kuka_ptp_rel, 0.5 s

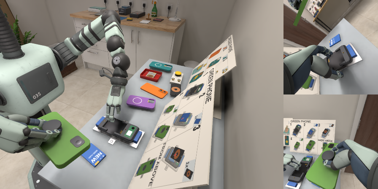R joints 168 74 54 131 55 -10 12, 434 -198 224, 21 73 -65, 96 -27 1, 11, tips 12 23 103, 12 57 105, 5 38 52, -9 36 47. L joints 130 32 60 108 30 -26 -76, 455 25 69, 1 -1 -100, -21 98 -2, 62, tips 13 -2 104, 20 -76 105, 5 -76 105, -9 -33 55. Torso joints 594. Base. Camera 692 -327 497, -26 74 -62, 94 35 3

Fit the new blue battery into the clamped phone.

R: PTP_REL {A1 -0.03, A2 0.09, A3 -0.03, A4 0.15, A5 -0.01, A6 0.12, A7 0.01}
R: GRIP(0.0)
L: PTP_REL {A1 -6.48, A2 -21.16, A3 2.58, A4 -17.81, A5 -5.87, A6 -10.16, A7 -7.40}
L: GRIP(62.1)
SET_torso({t1 0.9})
